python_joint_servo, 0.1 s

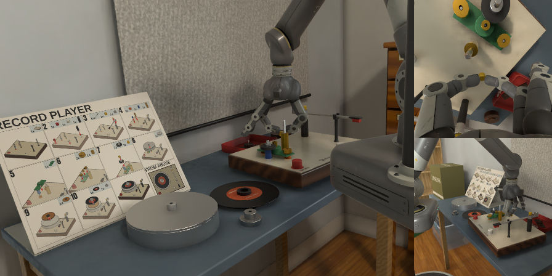R joints 13 26 21 109 -24 52 -52, 580 44 96, 4 4 -100, 64 77 5, 8, tips 0 -18 158, 30 108 171, 0 13 160, -30 106 170. Torso joints 630. Base. Camera -485 604 390, 93 -28 -24, -31 -95 -9
arm.servo_j([0.234, 0.448, 0.362, 1.898, -0.412, 0.915, -0.905])
arm.gripper.move(0.008)
arm.move_thumb(0.000, -0.018, 0.158)
arm.move_index(0.030, 0.108, 0.171)
arm.move_middle(0.000, 0.013, 0.160)
arm.move_ring(-0.030, 0.106, 0.170)
torso.move(0.630)
base.move(0.000, 0.000, 0.000)

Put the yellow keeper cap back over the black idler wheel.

arm.servo_j([0.240, 0.377, 0.380, 1.878, -0.409, 1.022, -0.949])
arm.gripper.move(0.000)
arm.move_thumb(0.000, -0.008, 0.152)
arm.move_index(0.030, 0.108, 0.170)
arm.move_middle(0.000, -0.003, 0.151)
arm.move_ring(-0.030, 0.098, 0.175)
